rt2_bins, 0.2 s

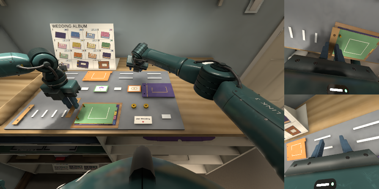R 710 40 76, 64 16 -75, -1 -98 -21, 50. L 424 300 68, -1 0 -100, 0 -100 0, 19. Base. Head 0 44. Camera 112 0 434, 72 0 -69, 0 -100 0

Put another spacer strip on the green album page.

0 128 128 128 128 128 128 139 127 125 127 128 128 128 225 128 128 128 128 128
